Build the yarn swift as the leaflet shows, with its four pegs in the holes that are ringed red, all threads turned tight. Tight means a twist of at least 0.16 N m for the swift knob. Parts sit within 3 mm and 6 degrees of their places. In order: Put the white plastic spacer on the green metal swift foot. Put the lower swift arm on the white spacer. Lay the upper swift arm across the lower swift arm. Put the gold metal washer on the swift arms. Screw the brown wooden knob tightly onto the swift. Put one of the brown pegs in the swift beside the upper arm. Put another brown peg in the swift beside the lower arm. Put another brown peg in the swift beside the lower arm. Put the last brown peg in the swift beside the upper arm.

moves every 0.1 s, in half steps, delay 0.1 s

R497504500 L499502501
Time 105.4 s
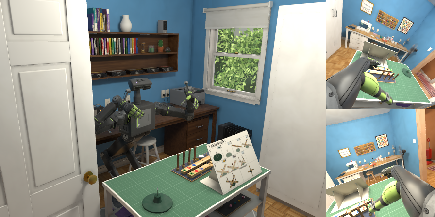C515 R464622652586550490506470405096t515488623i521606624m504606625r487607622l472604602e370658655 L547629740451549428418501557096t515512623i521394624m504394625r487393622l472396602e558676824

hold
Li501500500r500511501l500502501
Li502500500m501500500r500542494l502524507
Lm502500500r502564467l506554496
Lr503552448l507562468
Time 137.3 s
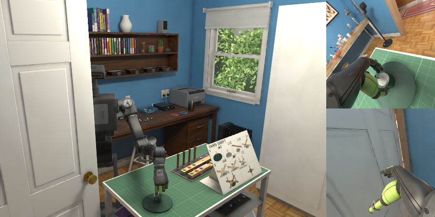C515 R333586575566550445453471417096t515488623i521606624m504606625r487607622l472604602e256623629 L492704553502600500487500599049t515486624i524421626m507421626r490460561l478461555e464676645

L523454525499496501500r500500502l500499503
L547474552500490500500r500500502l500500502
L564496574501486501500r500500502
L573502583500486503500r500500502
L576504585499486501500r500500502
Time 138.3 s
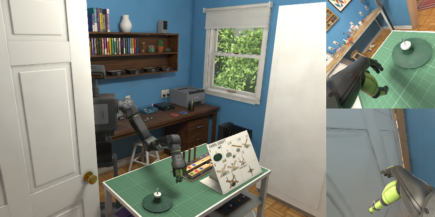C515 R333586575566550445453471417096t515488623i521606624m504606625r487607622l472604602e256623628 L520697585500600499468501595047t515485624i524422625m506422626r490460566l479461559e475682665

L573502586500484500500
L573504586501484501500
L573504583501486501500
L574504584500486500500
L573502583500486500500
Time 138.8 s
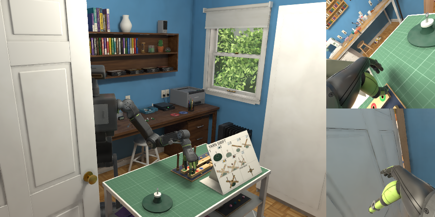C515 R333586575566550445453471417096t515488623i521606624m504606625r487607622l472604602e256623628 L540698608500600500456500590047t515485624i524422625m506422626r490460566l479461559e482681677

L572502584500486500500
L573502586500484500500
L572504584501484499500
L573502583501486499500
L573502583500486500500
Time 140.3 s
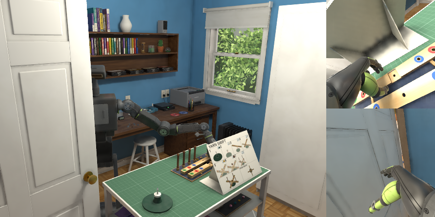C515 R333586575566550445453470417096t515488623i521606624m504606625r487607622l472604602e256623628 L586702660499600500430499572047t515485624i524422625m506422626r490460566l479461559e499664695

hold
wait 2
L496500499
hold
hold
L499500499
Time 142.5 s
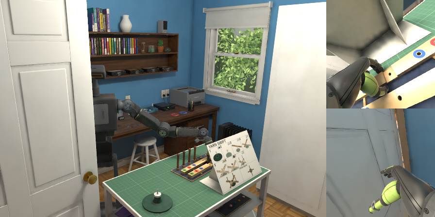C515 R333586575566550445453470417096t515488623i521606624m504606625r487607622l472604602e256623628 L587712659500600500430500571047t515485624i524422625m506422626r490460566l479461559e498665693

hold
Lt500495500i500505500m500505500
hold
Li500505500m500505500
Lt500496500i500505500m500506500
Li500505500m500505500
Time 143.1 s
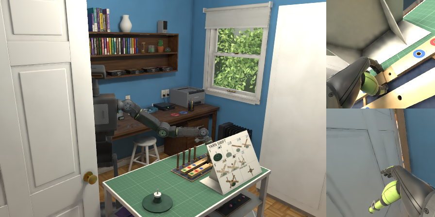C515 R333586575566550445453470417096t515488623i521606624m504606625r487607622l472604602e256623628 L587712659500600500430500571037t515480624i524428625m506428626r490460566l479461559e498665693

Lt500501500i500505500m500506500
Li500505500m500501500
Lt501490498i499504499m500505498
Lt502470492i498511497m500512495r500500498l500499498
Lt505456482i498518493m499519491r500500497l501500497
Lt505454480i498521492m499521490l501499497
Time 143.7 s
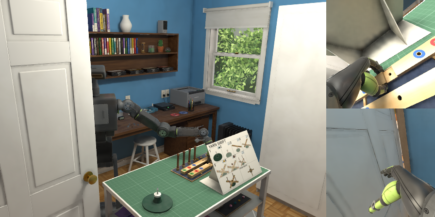C515 R333586575566550445453470417096t515488623i521606624m504606625r487607622l472604602e256623628 L587713659500600500430500571031t515479624i523432625m506432625r490460566l478461559e498665693

Lt505454479i497523491m499523489r500500497l501499497
L500494500499500501500r500500497
L500482500496500504500l500500498
L496466496493500504500t506455479r500500497l500500498
L484456490496502501500
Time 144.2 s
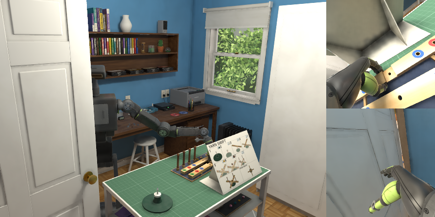C515 R333586575566550445453470417096t515488623i521606624m504606625r487607622l472604602e256623628 L587710658498600498430500571029t515477624i522432625m505433625r490460561l479460555e499664693

L462460474500504500500m500523490r500499497l500499498e482526499
L434472453500506500500e466546492
L417482439499508501500
L413486434500510503500t504455479m501522490r500499498l500499498
L414484433501510501500
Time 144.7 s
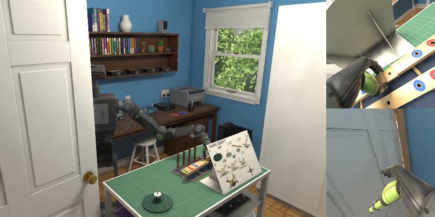C515 R333586575566550445453471417096t515488623i521606624m504606625r487607622l472604602e256623629 L572702647498600497433501575029t516477624i522432625m504433625r490459557l478459552e490676692

L413484432499510501500
L413486432499510501500
L416486432499510501500
L419484429499510501500r499499500
L421484426500510503500
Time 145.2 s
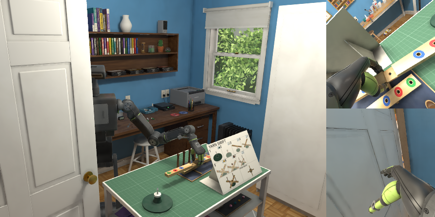C515 R333586575566550445453470417096t515488623i521606624m504606625r487607622l472604602e256623628 L549698629498600497440501580029t515477624i522432625m507433625r490458556l478458551e481684687

L424484423501510501500
L427486420500514500500e485504452
L430486417499522501500
L434484416499530501500
L437484416499536501500
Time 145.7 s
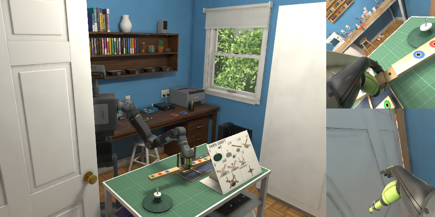C515 R333586575566550445453471417096t515488623i521606624m504606625r487607622l472604602e256623628 L530694607497600498453500588029t515477624i522432625m507433625r490457556l478458551e477684676

L440484413499536501500
L442484410499536501500
L445484407499536501500
L448484407499536501500
L450484406497536500500
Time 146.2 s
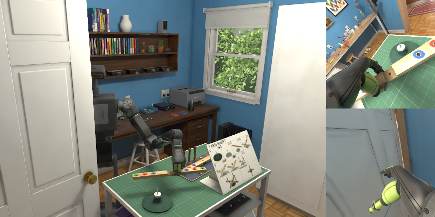C515 R333586575566550445453471417096t515488623i521606624m504606625r487607622l472604602e256623628 L514690582496600500485499599029t515477624i522433625m507433625r490457556l478458551e478677659

L450484406497538500500
L451484407499536501500
L454486413499534501500
L461488428499530501500
L473496451497520500500
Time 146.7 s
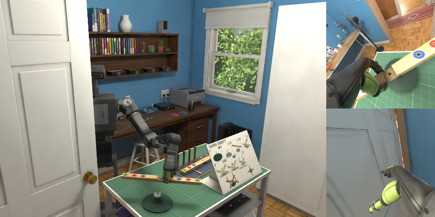C515 R333586575566550445453471417096t515488623i521606624m504606625r487607622l472604602e256623628 L502686559496600502516499599029t515477624i522433625m507433625r490457556l478458551e477665643

L486508475497510500500
L496514493
hold
L500504503
hold
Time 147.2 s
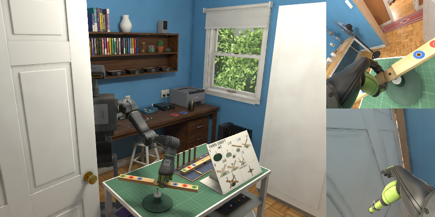C515 R333586575566550445453471417096t515488623i521606624m504606625r487607622l472604602e256623629 L498687552496600501526500597029t515477624i522433625m507433625r490457556l478458551e475659638

hold
hold
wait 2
L501500504
hold
hold
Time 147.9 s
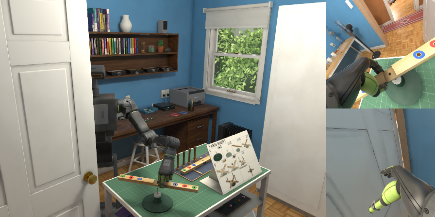C515 R333586575566550445453471417096t515488623i521606624m504606625r487607622l472604602e256623629 L498687552496600501525500597029t515477624i522433625m507433625r490457556l478458551e475660638

hold
L501510501501500501500
L503518500
L503518500503500500500
L503512500
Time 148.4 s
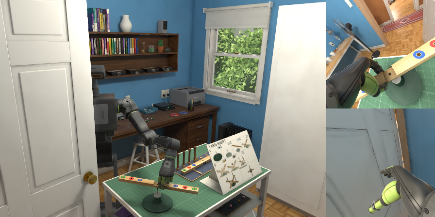C515 R333586575566550445453471417096t515488623i521606624m504606625r487607622l472604602e256623629 L499690552495600502525499597029t515477624i522433625m507433625r490457556l478458551e475659637

L501506501
hold
hold
hold
Lt504455479i499522492
hold
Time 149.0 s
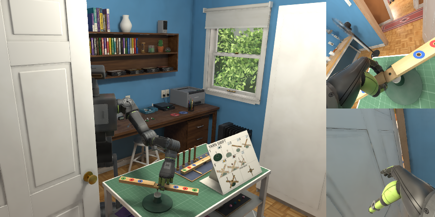C515 R333586575566550445453471417096t515488623i521606624m504606625r487607622l472604602e256623629 L499691552496600503525498597029t515477624i523433625m507433625r490457556l478458551e475659637

hold
L500504500
L499506499i496520493m497524489
L499506501
L499504504
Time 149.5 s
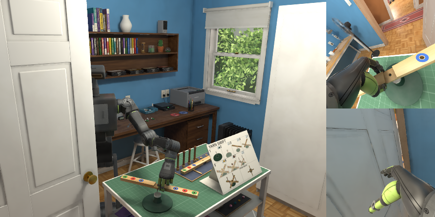C515 R333586575566550445453471417096t515488623i521606624m504606625r487607622l472604602e256623629 L499692551496600503525499597029t513477624i525433625m505432625r490457556l478458551e475659637

L497504503t508455479i497521492m501522490
L497504500
L500504500
L504500499
L504500501
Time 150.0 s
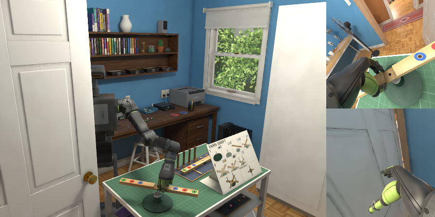C515 R333586575566550445453471417096t515488623i521606624m504606625r487607622l472604602e256623629 L499693551495600503525498597029t514477624i525433625m505432625r490457556l478458551e475659637

L504500504
L503502506
L501504504
L500506503
L499506501
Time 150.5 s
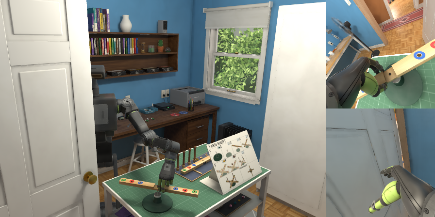C515 R333586575566550445453471417096t515488623i521606624m504606625r487607622l472604602e256623629 L499694551496600503525498597029t515477624i525433625m505432625r490457556l478458551e475659637

hold
hold
hold
L500520503499500499500
L500538503499500496500
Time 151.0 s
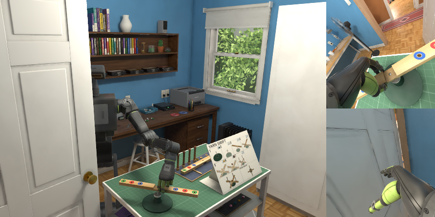C515 R333586575566550445453471417096t515488623i521606624m504606625r487607622l472604602e256623629 L499695551496600502525499597029t515477624i525433625m505432625r490457556l478458551e474660638

L500540503
L499528501
L501514501t507455479i496522492
hold
hold
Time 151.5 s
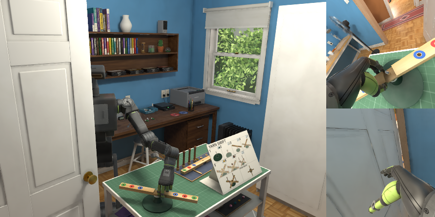C515 R333586575566550445453471417096t515488623i521606624m504606625r487607622l472604602e256623629 L499702551498600502525499597029t515477624i525433625m505432625r490457556l478458551e473662638

hold
hold
L500502503t503475493i498512497m500512496
Lt500499500i500500501m500501500
Lt500502500i500498500m500498500
Lt500504500i500496500m500496500
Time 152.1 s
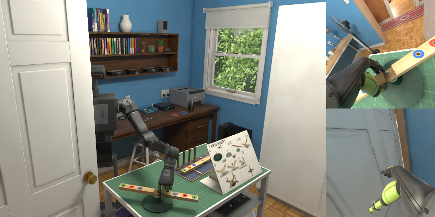C515 R333586575566550445453471417096t515488623i521606624m504606625r487607622l472604602e256623629 L499702551498600502525499597032t515479625i525431626m505432626r490457556l478458551e474662638

Lt500509499i500490499m500490499r500501502l500501501
Li499489500m501489500r501503503l501502505
Lt500504500i499494500m501494500r500502506l500501504
Lt500499500i499499500m501499500r500501504l501502504
L500486503r500500503l500501504
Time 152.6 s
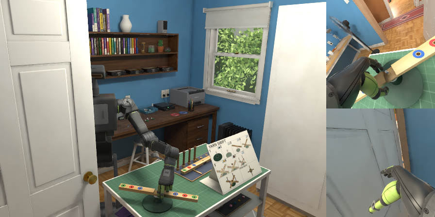C515 R333586575566550445453471417096t515488623i521606624m504606625r487607622l472604602e256623629 L499702551498600502525498597051t515487624i524421625m506421625r490460560l478460555e474662638

L501460501i500501500r500500502l501501504
L509442511499498499500t500499500r500500502
L519440530r500500502
L530458549500494500500r500500502l500500501
L542480566500484500500r500500502e516528538
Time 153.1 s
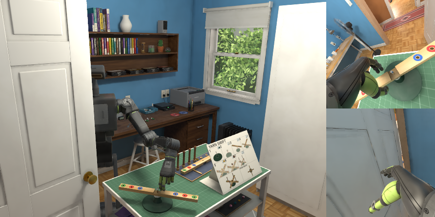C515 R332586575567550445453471417096t515488623i521606624m504606625r487607622l472604602e256623629 L502689557499600501523499597048t515485624i524422625m506422625r490460564l479461559e477663642

L550498577500476500500r500500502
L556504586501476501500
L558506590501478501500
L558506593500478500500
L558506593500478500500
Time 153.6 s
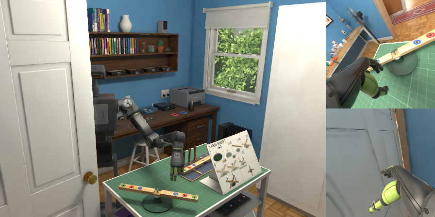C515 R333586575566550445453471417096t515488623i521606624m504606625r487607622l472604602e256623629 L517689579498600501501499600048t515485624i524422625m506422625r490460566l478461559e482673658

L559504591501478499500
L558504590501478499500
L558506590500478500500
L559506591500478500500
L559504591501478499500e510506547
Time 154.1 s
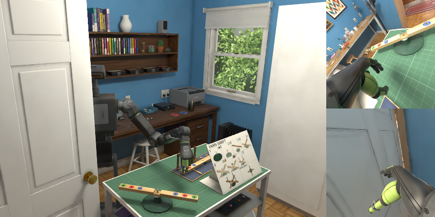C515 R333586575566550445453471417096t515488623i521606624m504606625r487607622l472604602e256623629 L533690604499600500481500598048t515485624i524422625m506422625r490460566l478461559e485677675

L556504591503478500500
L556506591501478501500
L558504593500478500500
L558504593501478499500
L558504590501478499500
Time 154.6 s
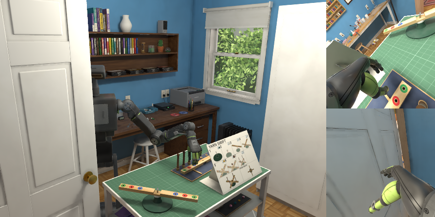C515 R333586575566550445453471417096t515488623i521606624m504606625r487607622l472604602e256623628 L549691628498600500461499592048t515485624i524422625m506422625r490460566l478461559e487678688

L558506590501478499500
L556504591501478499500
L556504591501478499500
L558504590501478499500
L558506590500478500500
